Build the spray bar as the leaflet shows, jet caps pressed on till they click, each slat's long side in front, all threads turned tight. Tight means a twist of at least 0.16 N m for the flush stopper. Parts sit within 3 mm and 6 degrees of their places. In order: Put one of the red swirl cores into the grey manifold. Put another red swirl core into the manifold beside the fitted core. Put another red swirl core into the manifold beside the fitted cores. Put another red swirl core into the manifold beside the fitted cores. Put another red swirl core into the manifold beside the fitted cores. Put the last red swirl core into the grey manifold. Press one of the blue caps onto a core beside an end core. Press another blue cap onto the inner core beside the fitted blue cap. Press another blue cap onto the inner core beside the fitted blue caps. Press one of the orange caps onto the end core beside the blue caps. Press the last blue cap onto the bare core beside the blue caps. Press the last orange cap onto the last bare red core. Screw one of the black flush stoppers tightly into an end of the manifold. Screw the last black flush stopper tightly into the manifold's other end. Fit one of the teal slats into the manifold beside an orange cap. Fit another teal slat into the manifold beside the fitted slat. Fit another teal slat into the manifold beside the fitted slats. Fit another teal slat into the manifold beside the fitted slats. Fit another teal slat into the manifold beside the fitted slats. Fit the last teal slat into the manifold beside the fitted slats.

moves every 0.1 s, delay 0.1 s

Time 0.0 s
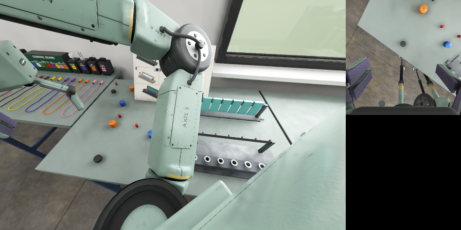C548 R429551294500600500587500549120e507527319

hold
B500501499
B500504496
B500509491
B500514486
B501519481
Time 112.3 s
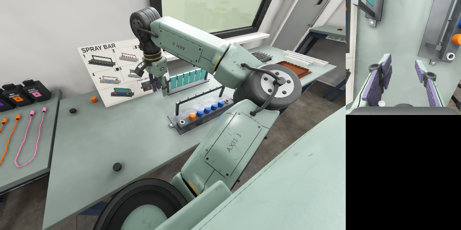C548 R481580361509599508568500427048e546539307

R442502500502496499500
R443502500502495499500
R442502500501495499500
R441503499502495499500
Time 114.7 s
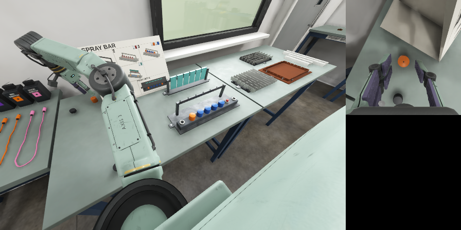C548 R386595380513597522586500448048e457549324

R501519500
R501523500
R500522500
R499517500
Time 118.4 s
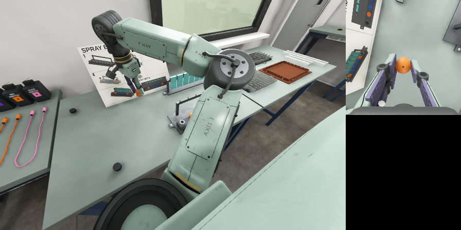C548 R463581363509599511572501431028e533538315

R558496503498504501500
R557496502498504500500
R557496502498504500500
R557496503498504501500
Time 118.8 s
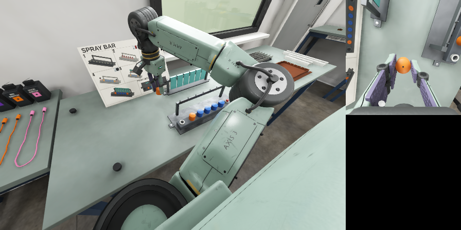C548 R491579364508599508567500426028e552541302

R557496503499504501500
R559496503499505501500
R558496503499504501500e519504476
R558496503498504501500e516503478
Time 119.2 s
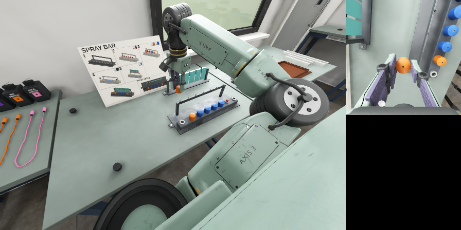C548 R514577365506600506562501422028e561544292

R557496502498504501500
R558496502499505501500
R557496503499504501500
R558497503499504501500
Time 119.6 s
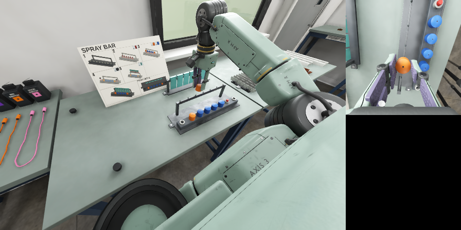C548 R535576366504600504558500418028e565546286

R558498503499504501500
R558502503499504501500e503497491
R556508503499504501500e501493493
R550519503499504501500
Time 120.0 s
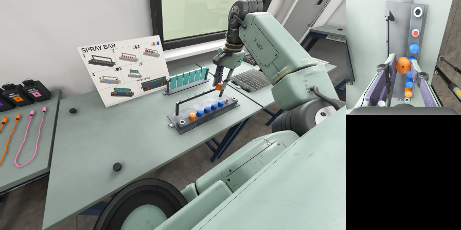C548 R562576367501600501553500415028e568546282

R542529502500504501500
R526533502500503501500
R513530501500502500500
R503518501
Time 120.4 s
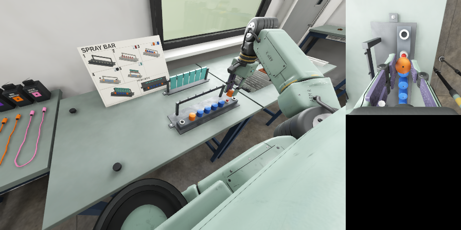C548 R574587367500600500549500413028e570550281

hold
R500500500
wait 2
R501501501
R502503501
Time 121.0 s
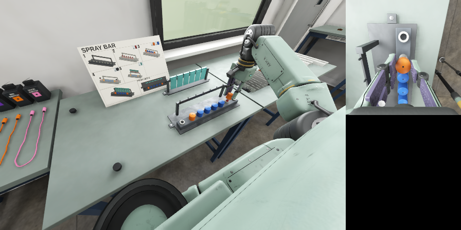C548 R575590367500600500549500413028e571553280

R502506501
R501509500
R500510500
R499509500
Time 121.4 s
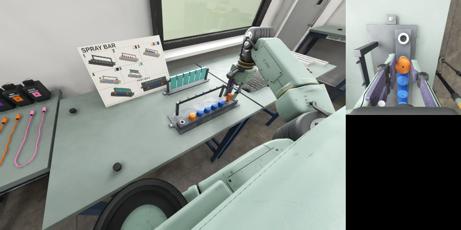C548 R575593368500600500549500413028e571554280

R497506499
R496502497
R496501497501500497500
R496502498503500494500
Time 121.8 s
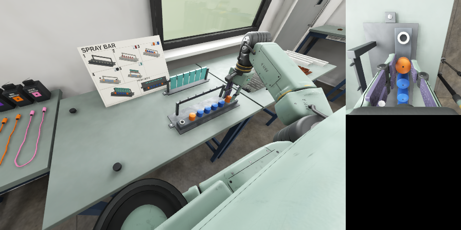C548 R575595367501600501549500413028e572555279

R496503498505500491500
R497505498506500489500
R498507498506500489500
R498507499505500490500
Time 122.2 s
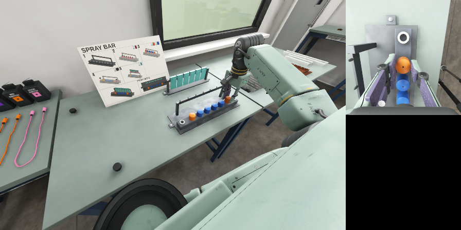C548 R574596367513599508548500413028e574553274

R500507500503500494500
R500508500
R501510500
R501511500
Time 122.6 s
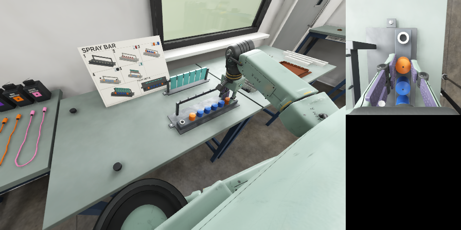C548 R573598367523596513548500413028e575553271

R501511500
hold
R501507500
R500503500
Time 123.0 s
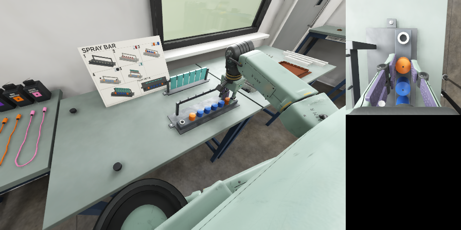C548 R573598367523596513549500413028e575553271

hold
hold
R500500500500500500500
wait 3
R500500500500500500511
hold
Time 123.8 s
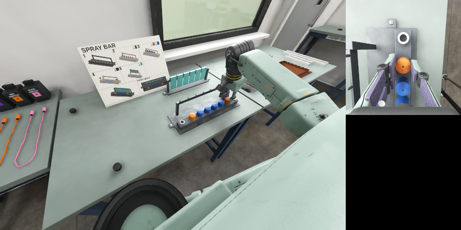C548 R573598367523596513548500413028e575553270

hold
hold
R500495500
R500483500
